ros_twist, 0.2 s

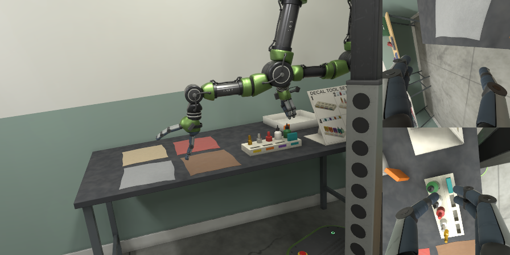R 287 32 968, -11 -19 -98, -89 45 2, 27, tips 0 -23 145, 12 21 147, -12 21 147. L 337 696 971, 34 62 -70, -33 -62 -71, 126, tips 0 75 145, 12 -74 147, -12 -74 147. Base. Camera -679 1208 1331, 83 -50 -25, -54 -84 -12

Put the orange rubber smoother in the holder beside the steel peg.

right_twist: {linear: {x: 0.062, y: -0.017, z: 0.016}, angular: {x: 0.16, y: -0.03, z: -0.60}}
right_gripper: {position: 0.029}
right_thumb: {thumb_x: 0.000, thumb_y: 0.000, thumb_z: 0.000}
right_index: {index_x: 0.000, index_y: 0.000, index_z: 0.000}
right_middle: {middle_x: 0.000, middle_y: 0.000, middle_z: 0.000}
left_twist: {linear: {x: 0.000, y: 0.000, z: 0.000}, angular: {x: 0.00, y: 0.00, z: 0.00}}
left_gripper: {position: 0.126}
left_thumb: {thumb_x: 0.000, thumb_y: 0.000, thumb_z: 0.000}
left_index: {index_x: 0.000, index_y: 0.000, index_z: 0.000}
left_middle: {middle_x: 0.000, middle_y: 0.000, middle_z: 0.000}
cmd_vel: {linear: {x: 0.000, y: 0.000}, angular: {z: 0.00}}
